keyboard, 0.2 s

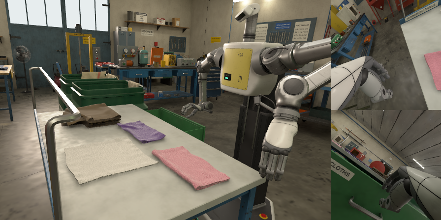R 180 479 1620, -66 65 -36, -57 -76 -32, 26, tips 15 30 134, 25 72 135, 6 72 135, -11 72 131. L 308 314 555, 9 98 15, 53 -17 83, 31, tips 15 -27 134, 25 -74 136, 7 -75 136, -11 -75 132. Base. Camera 1236, 1 26 96, 100 -4 0

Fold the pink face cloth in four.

R> a6 r26 w1 i1 l2 L> x1
